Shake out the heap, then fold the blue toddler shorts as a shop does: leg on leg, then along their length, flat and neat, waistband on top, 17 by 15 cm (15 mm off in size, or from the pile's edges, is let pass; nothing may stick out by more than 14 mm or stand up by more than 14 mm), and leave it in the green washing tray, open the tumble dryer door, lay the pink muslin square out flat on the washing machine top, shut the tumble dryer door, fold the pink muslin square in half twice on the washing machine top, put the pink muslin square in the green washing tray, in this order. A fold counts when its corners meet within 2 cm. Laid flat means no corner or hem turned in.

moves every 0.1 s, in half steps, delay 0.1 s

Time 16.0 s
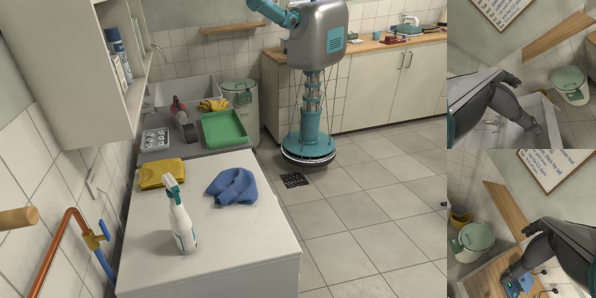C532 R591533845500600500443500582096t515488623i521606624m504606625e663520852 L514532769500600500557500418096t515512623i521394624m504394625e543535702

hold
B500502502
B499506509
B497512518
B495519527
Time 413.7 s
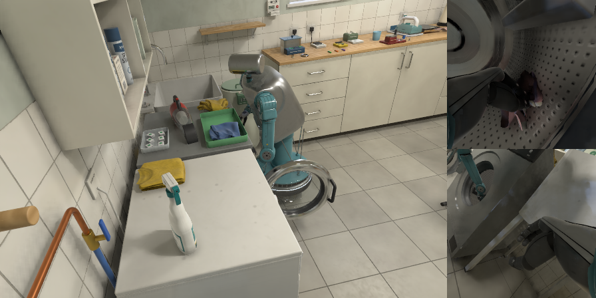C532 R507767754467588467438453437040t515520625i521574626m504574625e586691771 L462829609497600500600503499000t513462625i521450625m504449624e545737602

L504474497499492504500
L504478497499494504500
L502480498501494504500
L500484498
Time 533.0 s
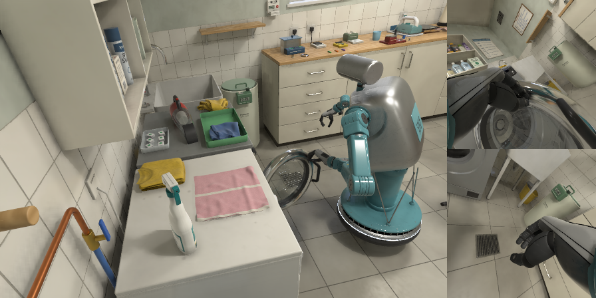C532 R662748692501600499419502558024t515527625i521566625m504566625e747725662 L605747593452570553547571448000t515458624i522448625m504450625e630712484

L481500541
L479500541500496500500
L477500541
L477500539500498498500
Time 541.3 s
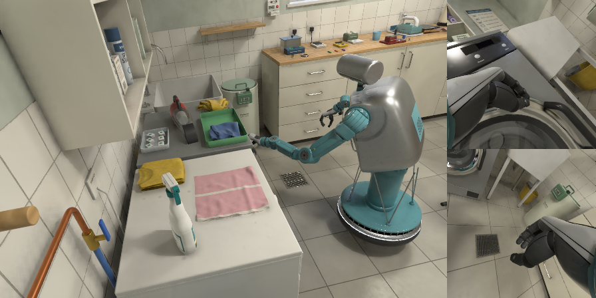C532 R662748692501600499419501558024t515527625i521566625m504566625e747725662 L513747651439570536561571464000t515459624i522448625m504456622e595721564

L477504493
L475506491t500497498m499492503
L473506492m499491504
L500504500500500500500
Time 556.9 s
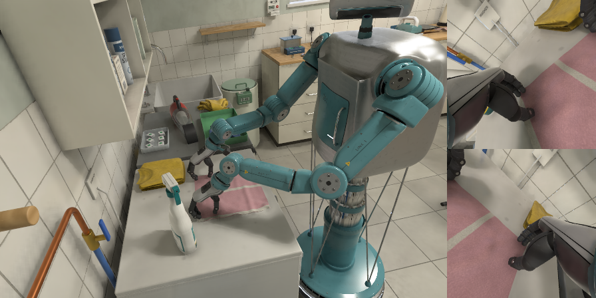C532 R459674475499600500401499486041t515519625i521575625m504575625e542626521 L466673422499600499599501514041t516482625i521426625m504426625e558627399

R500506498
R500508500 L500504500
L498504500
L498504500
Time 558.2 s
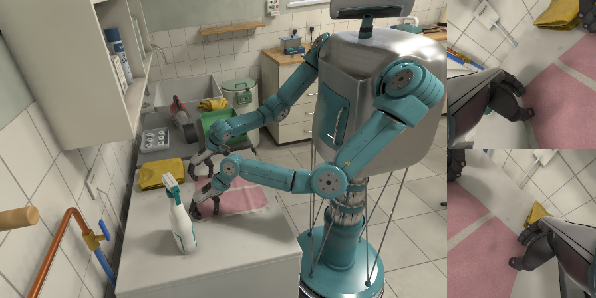C532 R459674475499600500401499486040t514519624i521574625m504574625e542626521 L466674423499600500599501514040t515481625i521426625m504426625e558627399

R500508502i500495500m500495500 Lt500495500i500505500m500505500
Rt501505500i500495500m500495500 L500508498t500495500i500505500m500506500
Ri500495500m500495500 Lt500495500i500505500m500506500
R500510500t500504500i500495500m500495500 Lt500495500i500505500m500505500
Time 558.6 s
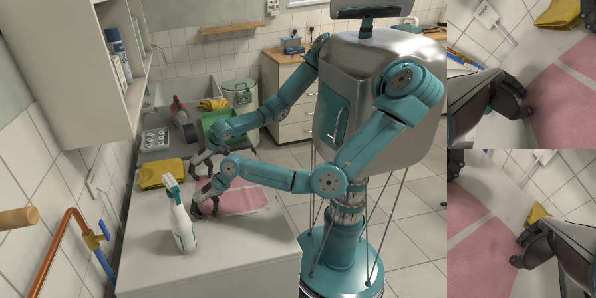C532 R459674475499600500401499486029t515523624i521567625m504567625e542626521 L466674423499600500599501514028t515476625i521433625m504433626e558627399

Rt500505500i500495500m500495500 L500508498500500500500t500495500i500505500m500506500
Ri500495500m500495500 Lt500494500i500505500m500506500
Rt501506500i500495500m500495500 Lt501494500i500505500m500506500
Rt501506500i500495500m500495500 Lt501494500i500506500m500506500
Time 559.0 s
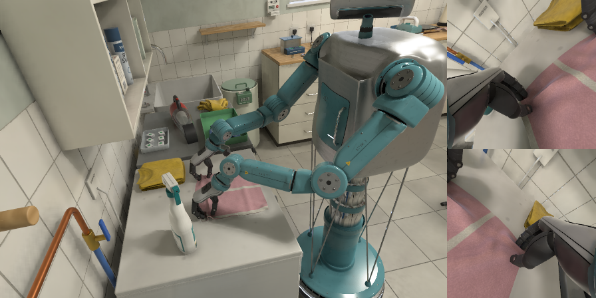C532 R459674475499600500401499486021t515525625i521561626m504561625e542626521 L466674423499600500599501514016t515471625i521439626m504440626e558627399

R498508502t500506500i500495500m500495500 Lt501494500i500506500m500506500
Rt500506500i500494500m500495500 Lt500494500i500506500m500506500
Rt500506500i500494500m500495500 Lt500494500i500506500m500506500
R500510502t500506500i500494500m500495500 Lt500494500i500506500m500506500
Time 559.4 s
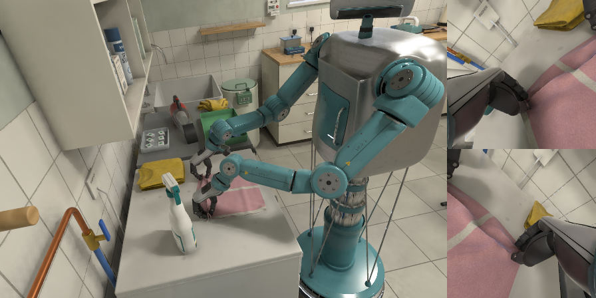C532 R458674475499600500401499486009t515531625i521555626m504555625e542626521 L466674423499600500599501514004t515465625i521446626m504447626e558627399

Rt500506500i500494500m500495500 Lt500494500i500507499m500506500
Rt500507500i500494499m500495500 Lt500493499i500507498m500505499
Rt500508499i500494498m500494499 Lt501490497i500508497m501504498
Rt501510497i500493497m500497498 Lt502476491i498515494m501509495
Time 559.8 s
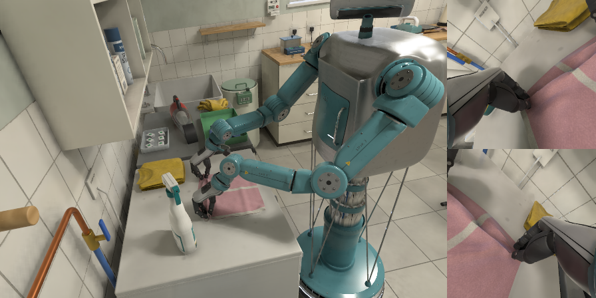C532 R458674475499600500401499486002t515534626i521550626m504551626e542626521 L465674423498600500599502514000t515464626i521450626m504450627e558627399

Rt502523492i498485494m501492496 Lt504465484i497522490m501513493
R500510502t504534485i497479490m501489494 Lt504463482i498523488m501514492
Rt504536483i496477488m501488494 Lt505463482
R502512502
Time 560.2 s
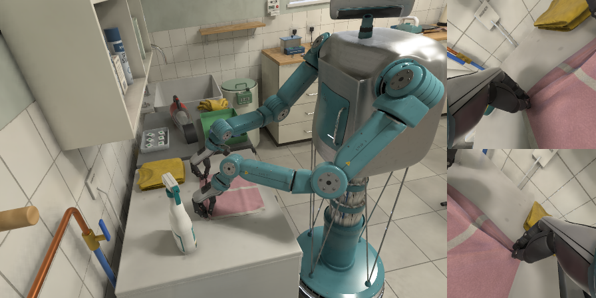C532 R458673475498600500401498486000t513535625i522547624m506549625e542626521 L466674423498600500599502514000t515463625i521450626m505451626e558627399

Rt506536483
L502508498
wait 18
R502508502 L502506500
R504504501 L504502499
R508498503 L506496501
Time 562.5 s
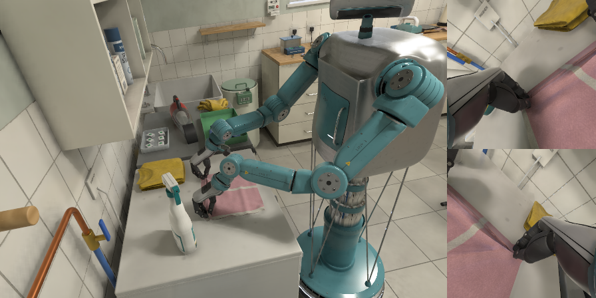C532 R459674475499600500401499486000t512536625i521545624m508549625e543626521 L466674423499600500599501514000t516463625i521450626m505451626e558627399

R510490503 L510488501
R512482502501500504500 L512482500498500502500
R514478502499500506500e509510521 L514478500499500506500
R517480504499500506500e506508527 L516478502499500506500
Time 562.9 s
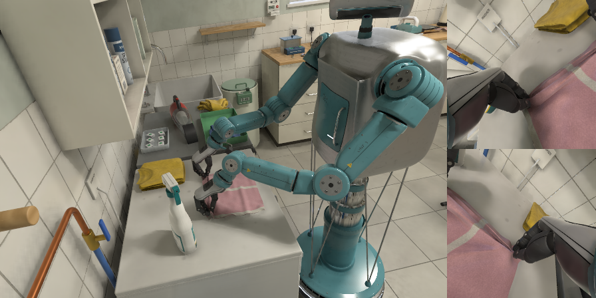C532 R461670475497600500401497486000t513536625i521545624m508549625e544629524 L468670423497600499599503514000t516463625i521450626m505451626e561629397

R517480504499500506500e506508527 L518478502499500506500e515506478
R519480504501500506500e505508525 L519482504499500506500e515506478
R521480503501500506500e507508525 L521482503501500506500
R521482503499500506500e511508521 L521482503501500506500
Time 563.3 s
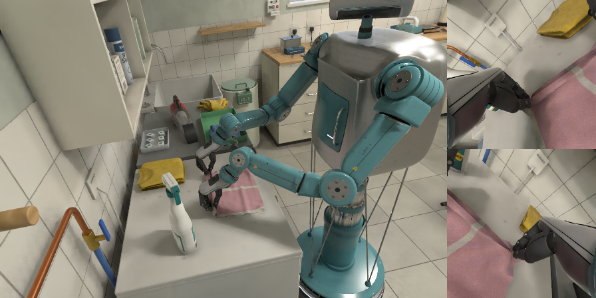C532 R465666476492600500401492486000t513536625i521545624m508549625e546630529 L472666424492600499599508514000t516463625i521450626m505451626e564630393

R521484503499500508500 L521482503499500508500
R521484503499500508500 L520482501497500508500
R521484503499500508500 L523484503497500508500
R521484503497500510500 L521484503499500510500
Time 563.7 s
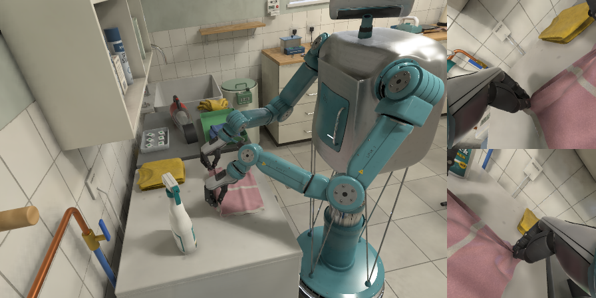C532 R469662476486599499402486486000t513536625i521545624m508549625e549633533 L476662424486599498598515514000t516463625i521450626m505451626e568632391

R523486503497500510500 L523486503499500510500
R525486503499500510500 L525486503497500510500
R525488505500500512500 L527490502497500510500
R527492504500500512500 L527492502498500512500
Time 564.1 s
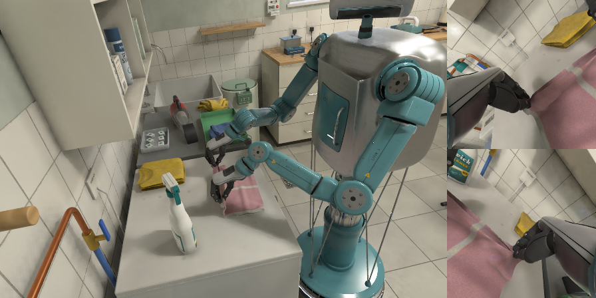C532 R474659477477597497404477487000t513536625i521545624m508549625e554636536 L481659425478597496596522514000t516463625i521450626m505451626e574635389

R527496504498500512500 L527496504498500512500
R527498504498500512500 L527500504500500512500
R529502504499500510500 L527502504499500510500
R529504504499500510500 L529502504497500510500
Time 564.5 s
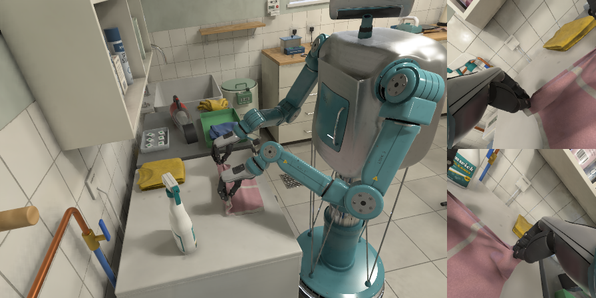C532 R479658478469595496406469487000t513536625i521545624m508549625e560639539 L486658426469595496594531514000t516463625i521450626m505451626e581638388

R527506504500500512500 L529504504498500512500
R525508503499500510500 L525508503499500510500
R521508503499500508500 L521510503499500508500
R514508502499500506500 L514508502499500506500
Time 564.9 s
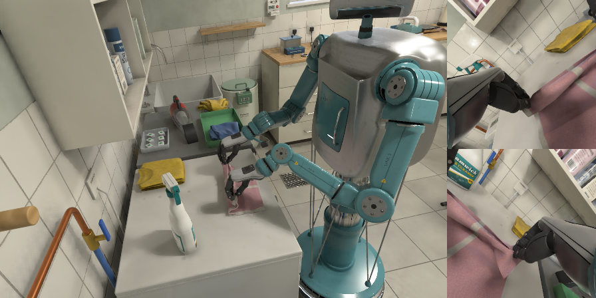C532 R484660478462592495408462487000t513536625i521545624m508549625e567641542 L491659426462593495592538513000t516463625i521450626m505451626e588640387

R510506501499500504500 L510506501499500504500
R506504501
hold
L500500500
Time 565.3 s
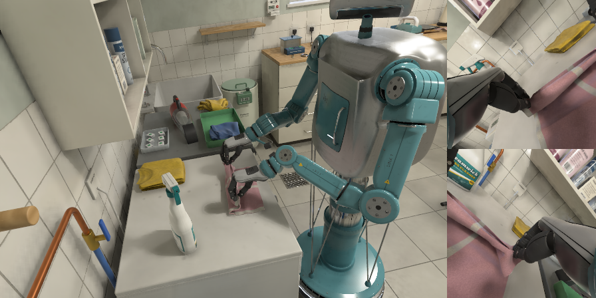C532 R486660479460592495409460488000t513537625i521545624m508549625e569642543 L493660426461592494591540513000t516463625i521450626m505451626e590640387

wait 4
R498500500
hold
hold
hold
R504498501499500506500e501500510 L504500501501500506500
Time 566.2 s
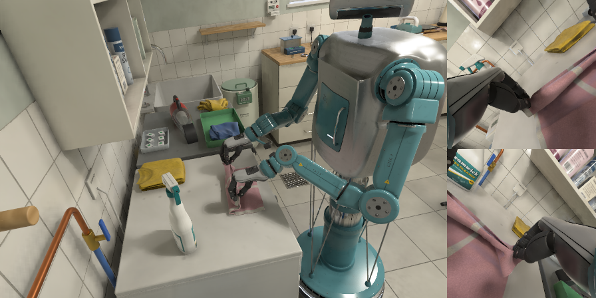C532 R485661479461592495409460488000t513537625i521545624m508549625e568642543 L493660427461592494591540513000t516463625i521450626m505451626e590640387

R508496501499500510500e510502513 L506498501499502510500
R512498502498500516500 L512500502498500516500
R516498500497500523500 L516498502497500523500e534504495
R520500501496500527500 L521502505496500527500
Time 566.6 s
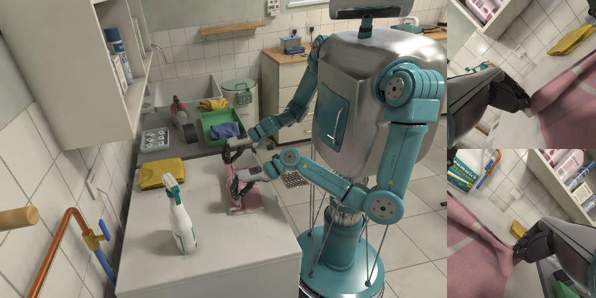C532 R487660479450587494414450488000t513537625i521545624m508549625e573643545 L495660427451587493586550512000t516463625i521450626m505451626e595641386

R525502503496498531500 L523502503496500531500
R525508503496500533500 L525508505496500531500
R523512503496500531500 L523512503496500531500
R520514501496500527500 L519516504496500527500
